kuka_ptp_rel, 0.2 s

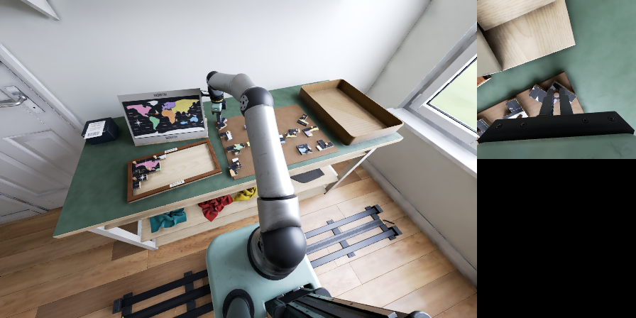R joints 10 59 27 55 -25 71 -56, 726 17 36, 0 0 -100, 93 -36 0, 11. Torso joints 469. Base. Camera 3 128 631, 57 -18 -80, -30 -95 0

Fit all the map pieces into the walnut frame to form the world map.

PTP_REL {A1 -0.02, A2 -1.29, A3 0.17, A4 -0.48, A5 0.46, A6 1.72, A7 -0.22}
GRIP(0.0)
